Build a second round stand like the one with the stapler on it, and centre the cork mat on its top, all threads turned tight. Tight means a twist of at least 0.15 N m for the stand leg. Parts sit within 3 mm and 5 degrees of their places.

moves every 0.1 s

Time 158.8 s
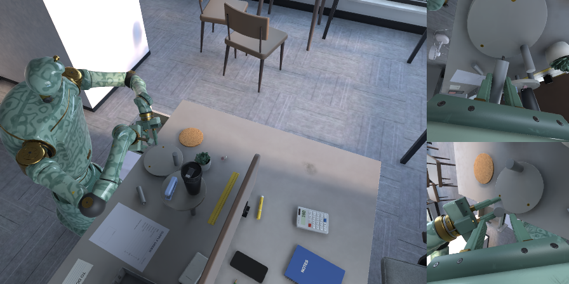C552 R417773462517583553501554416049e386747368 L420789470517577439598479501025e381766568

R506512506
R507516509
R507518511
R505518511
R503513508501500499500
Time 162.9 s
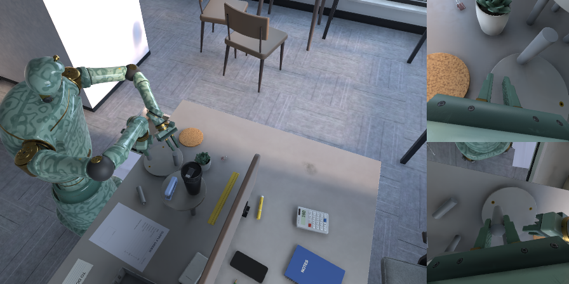C552 R416793461502600505493495600025e395722391 L444816484545577455429500429021e383756570

R497503497494461500500
R498501498496473501500
R498500498498485501500
R499500499499494500500
hold
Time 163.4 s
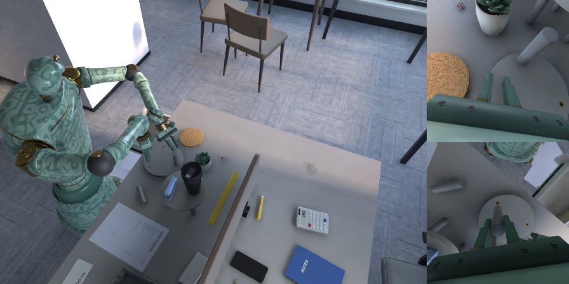C552 R415794460500600500458500591025e395719394 L444817484545577455429500429021e383756569

hold
hold
R498504499 L498500500
R497510499 L497502500
R497516499 L495505500
R497518499 L494506500
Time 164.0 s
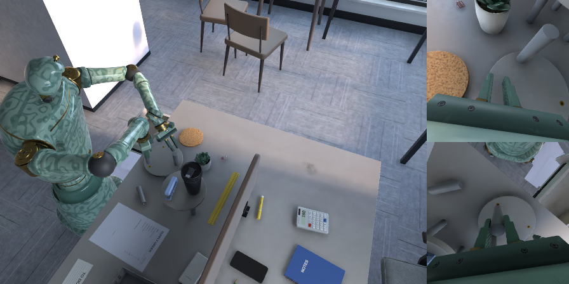C552 R414799460500600500459500591025e396722395 L443818484545577455429500429021e383757570

R498515500 L494504500
R499509500 L496502500
R499503500
hold
L499500500
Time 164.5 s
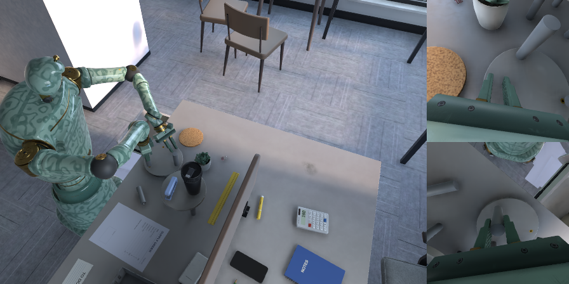C552 R414803460500600500458500591025e396724395 L442819484545577455429500429021e382758570

hold
hold
R500501500
R500502500
R499504500
R499504500
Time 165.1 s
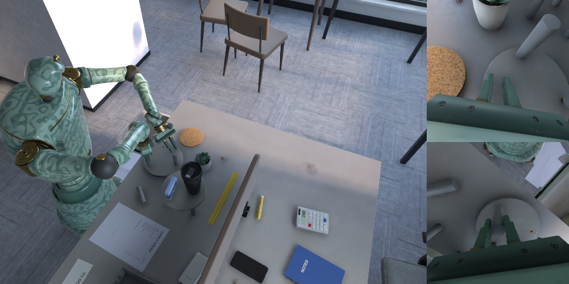C552 R414805460500600500459500591025e396725395 L442819484545577455429500429021e382758570

R499504500
R499503500
hold
hold
R500499500
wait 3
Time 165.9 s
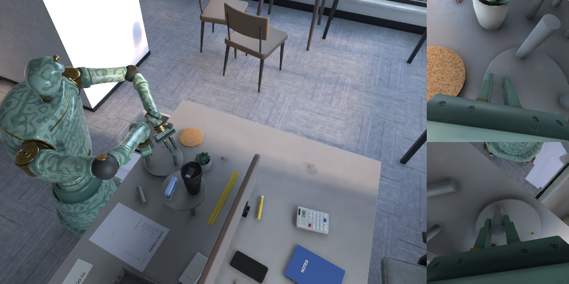C552 R414806460500600500459500591025e397726395 L442819484545577455429500429021e382758570

R499501500 L500502500
R499503500500504500500 L500504500
R500502500500522500500 L499505500
R500502500500541500500 L499505500
R500502499500550500500 L499506500500500500500
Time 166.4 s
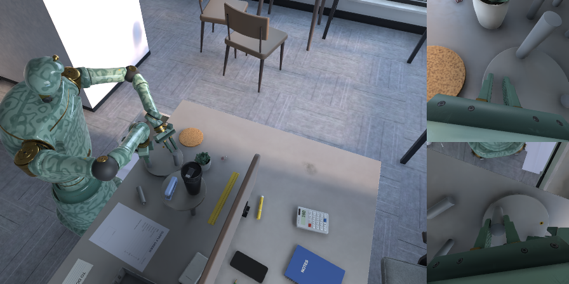C552 R414807460500600500489500599025e397728395 L442820484546576455429500429020e382759570

R500502500500552500500
R500501500500552500500
R500501500500552500500e500513496
R500501500500552500500
R500501500500552500500
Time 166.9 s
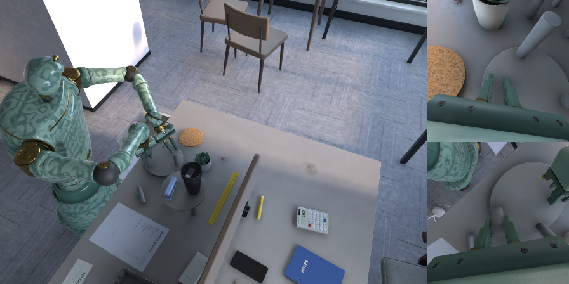C552 R414807459501600500582499558025e397733393 L442820484546576454429500429020e382759570

R500501500500552501500
R500501500500552501500
R500501500499552501500
R500501500500552501500
R500500500500552501500
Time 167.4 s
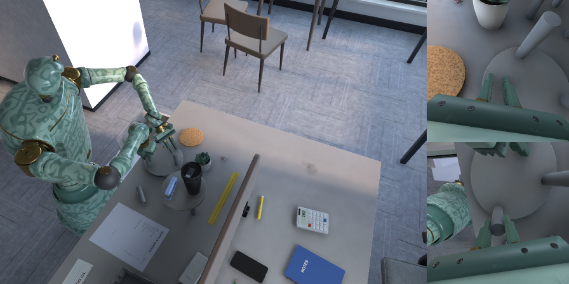C552 R414807459501600500593499464025e396738391 L442820484546576454429500429020e382759570

R500500500500552501500
R500500500500551501500
R500500501500552501500
R500500501500551501500e498516499
R500500501500552501500
